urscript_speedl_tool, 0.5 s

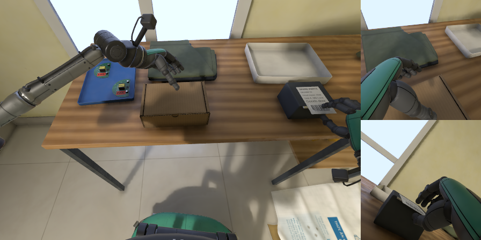R 430 402 300, -3 54 84, -2 -84 54, 20, tips 15 30 125, 21 65 126, 4 65 126, -12 63 122, -27 66 109. L -13 362 421, 65 73 -18, -11 -15 -98, 90, tips 15 6 125, 21 -99 125, 4 -100 126, -12 -100 122, -28 -99 105. Base. Head 6 47. Camera 1265, -1 82 57, 100 2 0

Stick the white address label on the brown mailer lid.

speedl(in_tool([-0.001, 0.006, 0.013, 0.00, 0.00, 0.00]), a=5) # right
rq_move(245) # right
set_thumb([0.000, 0.011, 0.001]) # right
set_index([0.000, -0.018, 0.000]) # right
set_middle([-0.001, -0.022, 0.001]) # right
set_ring([0.000, -0.012, 0.000]) # right
set_little([0.000, -0.012, 0.000]) # right
speedl(in_tool([0.000, 0.000, 0.000, 0.00, 0.00, 0.00]), a=5) # left
rq_move(16) # left
set_thumb([0.000, 0.000, 0.000]) # left
set_index([0.000, 0.000, 0.000]) # left
set_middle([0.000, 0.000, 0.000]) # left
set_ring([0.000, 0.000, 0.000]) # left
set_little([0.000, 0.000, 0.000]) # left
set_base([0.000, 0.000, 0.000])
set_head([0.00, 0.00])
